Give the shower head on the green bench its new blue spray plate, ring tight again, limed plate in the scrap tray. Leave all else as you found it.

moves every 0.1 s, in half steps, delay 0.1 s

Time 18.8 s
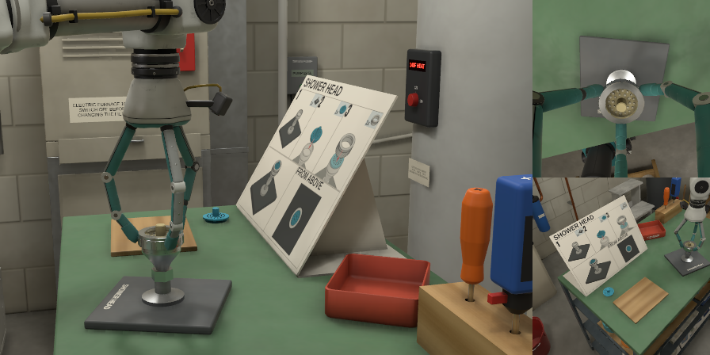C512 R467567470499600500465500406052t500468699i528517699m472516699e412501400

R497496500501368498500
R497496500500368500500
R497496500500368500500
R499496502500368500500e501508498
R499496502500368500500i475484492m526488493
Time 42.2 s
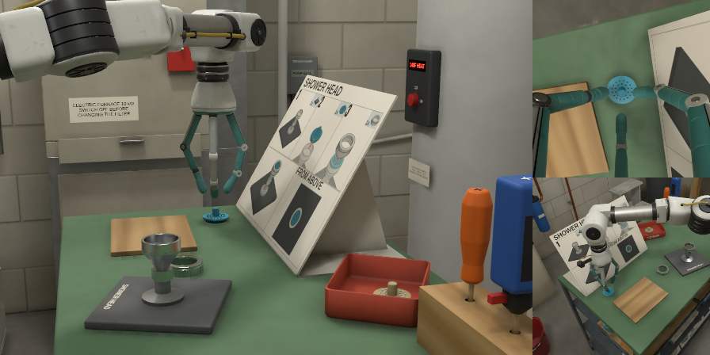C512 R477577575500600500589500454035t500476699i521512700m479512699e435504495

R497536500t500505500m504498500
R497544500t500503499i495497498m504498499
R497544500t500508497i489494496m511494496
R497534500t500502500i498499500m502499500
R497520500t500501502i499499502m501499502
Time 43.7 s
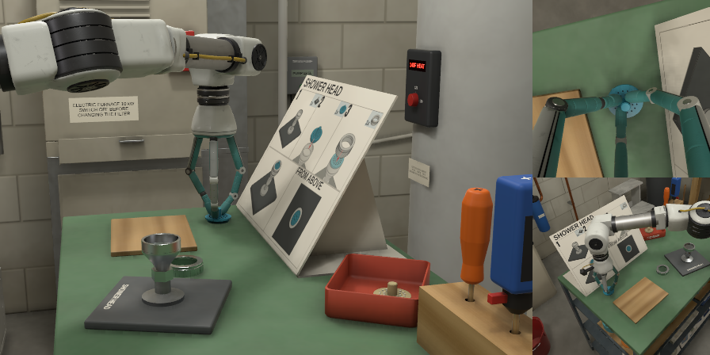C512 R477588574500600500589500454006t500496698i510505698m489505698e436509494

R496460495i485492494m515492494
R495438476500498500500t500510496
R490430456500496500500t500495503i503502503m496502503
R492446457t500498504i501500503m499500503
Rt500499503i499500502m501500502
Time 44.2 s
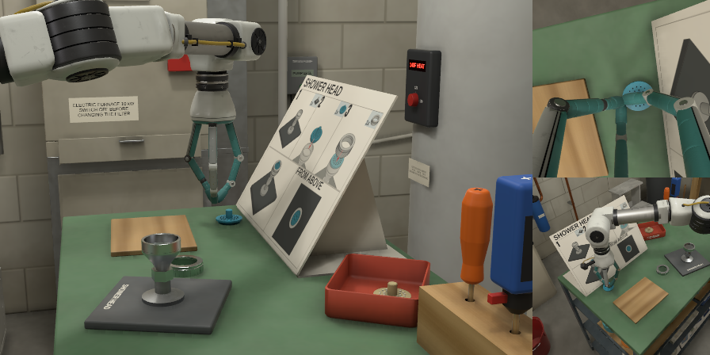C512 R476579571500600500589500455000t500498697i507504698m493504698e437504490

R496492495i496498500m504498500
Ri494497500m505497500
R496498502t500498499i497499499m503499499
R500500503500494500500t500492499i503502499m497502499
R508502506500484500500t500488499i508505499m492505499
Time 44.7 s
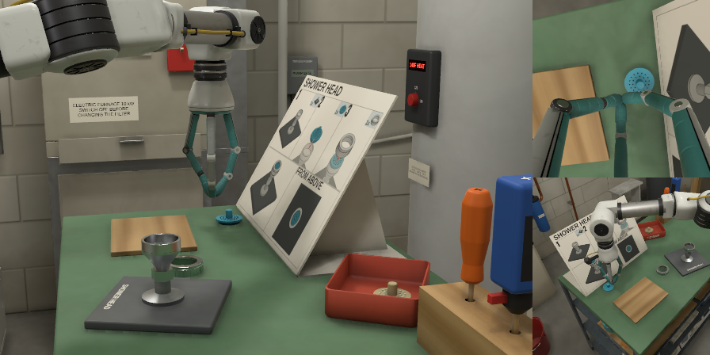C512 R476576568500600500590500456001t500495700i507504700m493503700e437502487

R514504508500472500500t500485500i512507500m488507500
R515504511498464499500
R515504511500460497500
R513504509500458497500m499501500
R513504509500458500500
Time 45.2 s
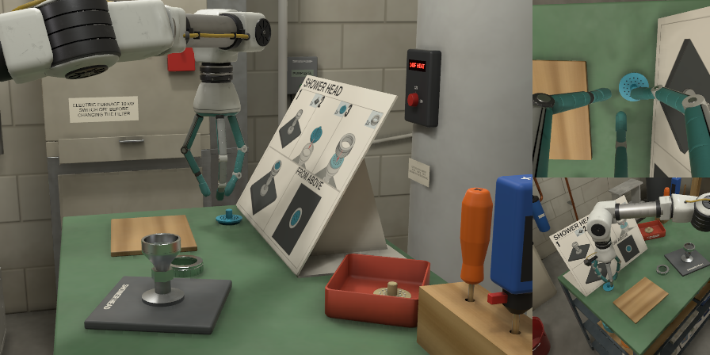C512 R479577569500600500597500477030t500478699i519511700m481511700e437504491

R513504509500458500500
R513506509500460500500
R513508509498464499500
R510506507498476499500
hold
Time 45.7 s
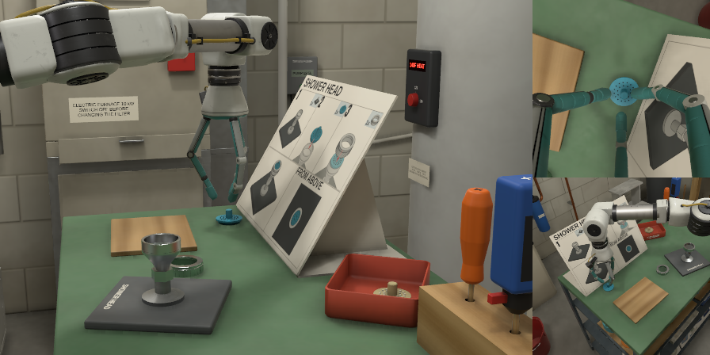C512 R483579571500600500600500507030t500478699i519511700m481511700e436507495

hold
hold
hold
R496506499i499499500m501499500
R497516498t500505499i493496498m507496498
R497526498t500502500i498499500m502499500
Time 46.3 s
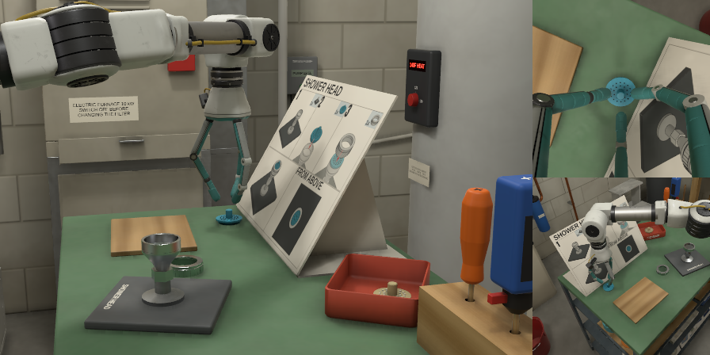C512 R483580572500600500600500509029t500478699i518510700m482510700e436508495

R497532500t500504499i494497498m505497498
R497530500t500499501i502501501m498501501
R497526500t500501501i499499501m501499501
R497518500t500503501i498499501m502499501
R497510500t500505500i496498500m504498500
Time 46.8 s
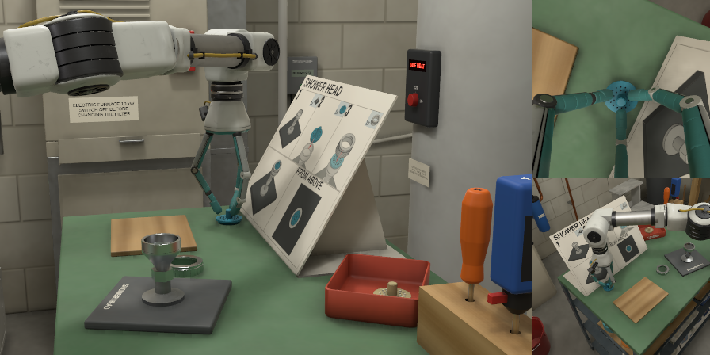C512 R483586571500600499600500509022t500482700i514508700m485508700e436511495

Rt500506500i495497500m504498500
R497500500t500506500i496497500m504498500
Rt500506500i496497500m504498500
Rt500502499i498499499m502499499
Rt500507497i491495496m509495496
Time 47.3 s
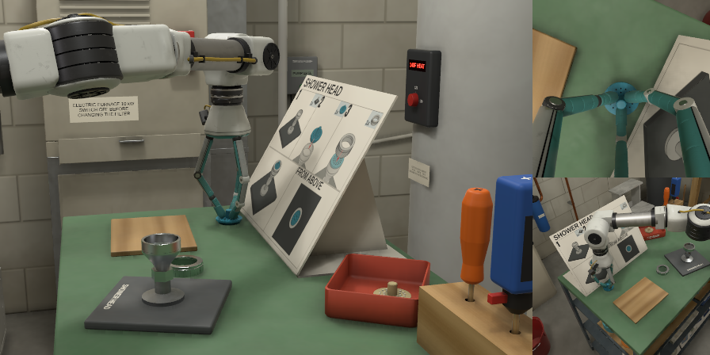C512 R483587571500600500600500509010t500489700i510506700m489506700e437511495

R497500500t500513494i483490492m517490492
Rt500517493i479488490m521488490
R497496500t500516494
R497480500
R495460496
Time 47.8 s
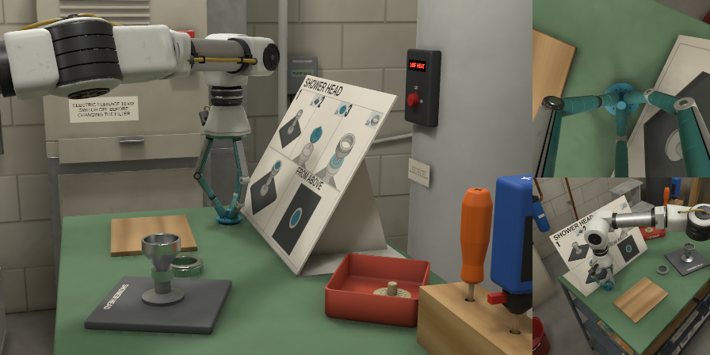C512 R483587571500600499600500509007t500491699i508505699m491506699e437511495

R493438480
R489428455
R484428424
R481434401
R478444385e507460376
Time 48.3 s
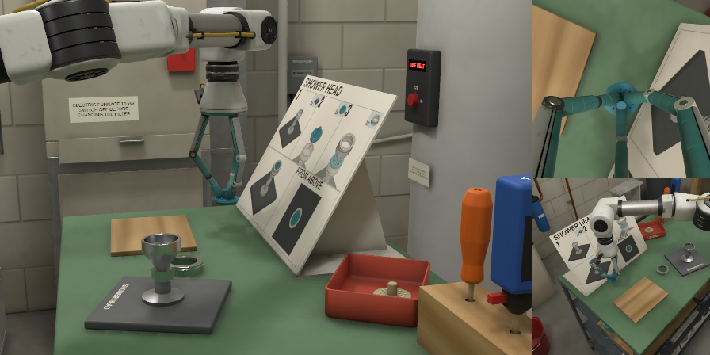C512 R481574560501600500600499509007t500491699i508505699m491506699e438502481

R477450379
R475460375
R475464375
R475468375
R475468375
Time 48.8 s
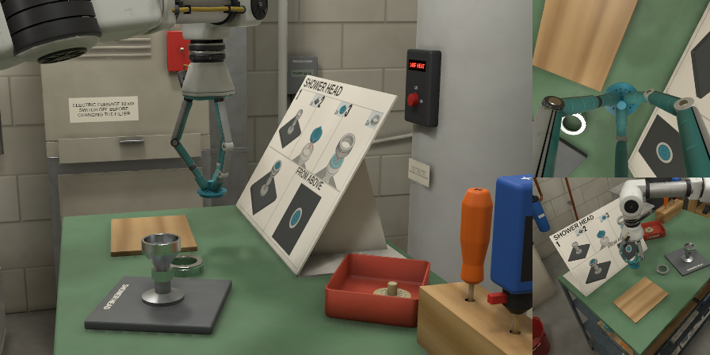C512 R477565533501600500600499509007t500491699i508505699m491506699e437496453

R476470373e471492384
R476470373
R476470373
R475472375
R476474373
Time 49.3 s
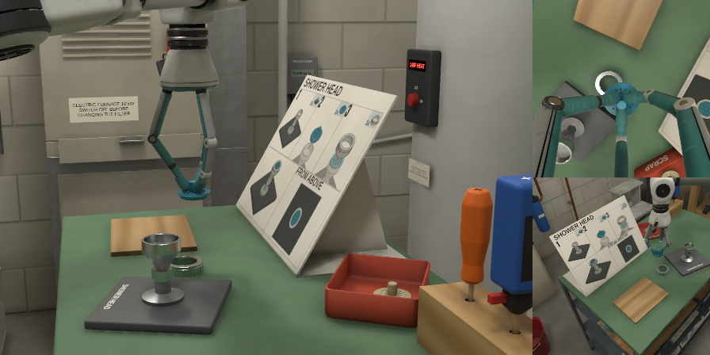C512 R472559505501600500600499509007t500491699i508505699m491506699e429495427

R476478373
R475482372e443518401
R477490376e441522407
R478504392e446524421
R482516413e456526438
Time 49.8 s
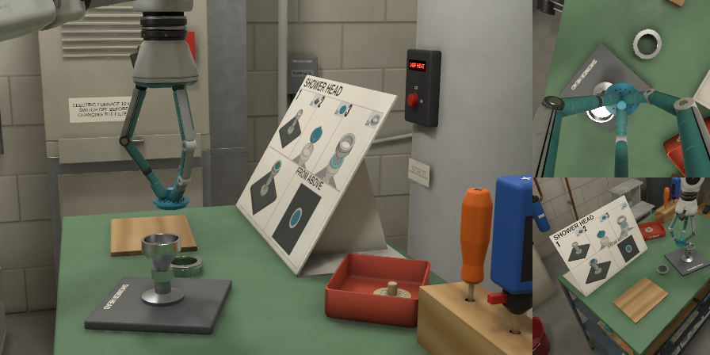C512 R468557478501600500600499509007t500491699i508505699m491506699e417499406

R487528446t500514495i479489491m521488491
R493534472
R496526492
hold
hold
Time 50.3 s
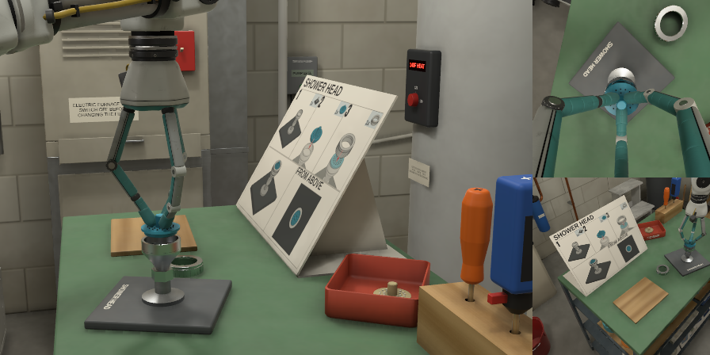C512 R467562470500600500600500509007t500491699i508505699m491506699e413503401

R496498502
hold
hold
hold
R499500502
R498502503
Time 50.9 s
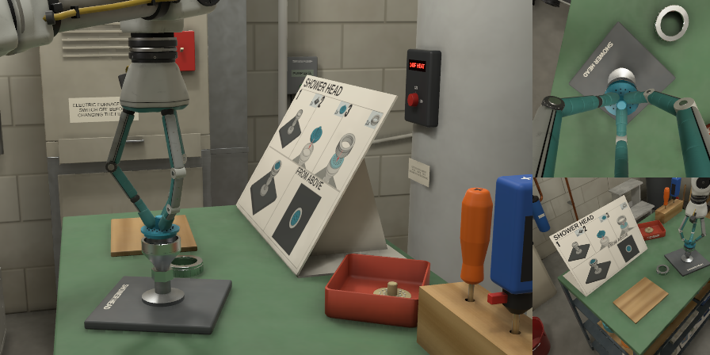C512 R466563470500600500600500509007t500491699i508505699m491506699e413503401

R498506503
R498508503
R499510502
R497508500
R497506500
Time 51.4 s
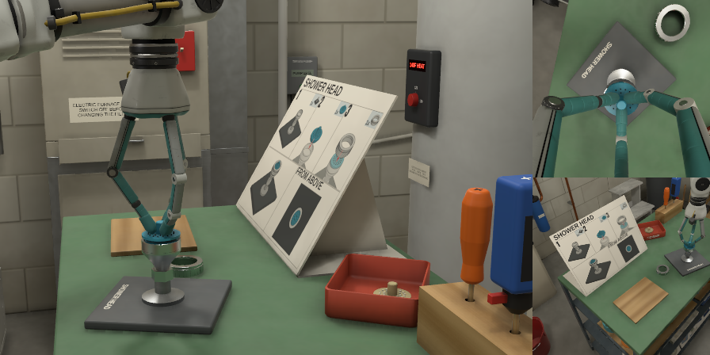C512 R467565471500600500600500509007t500491699i508505699m491506699e413504400

hold
hold
hold
R497498500500498500500t500507498i489495496m511494496
R497498500500496500500t500501500i500500501m500500501
Rt500499500i501500500m499500500
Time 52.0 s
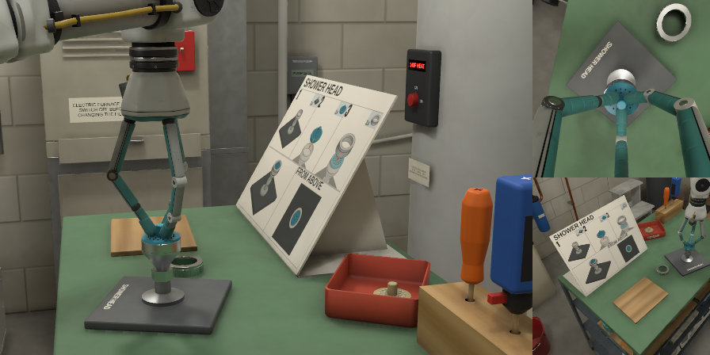C512 R467565470500600500599500510008t500490699i509505699m490506699e413504400

R496494502500496500500t500499500i501501500m499501500
R498480503t500498499i502501499m498501499
R498460503t500497500m498501500
R498434513500498500500t500491500i508504500m493504500
R498418526t500486501i512507501m488506501
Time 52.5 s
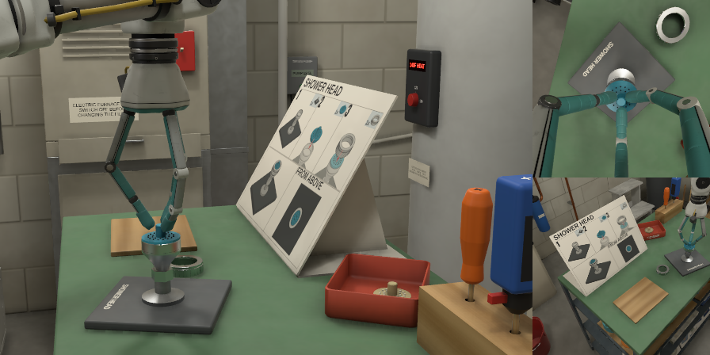C512 R467562471500600500599500512015t500486699i511507699m487508699e413503401

R501418553500496500500t500483500i515509500m485508500e524460542
R503434577500494500500t500483500i515509500m485509500e533458556
R505458601500492500500t500485500i514508500m487508500e543460574
R508482615500490500500
R506514614500490500500
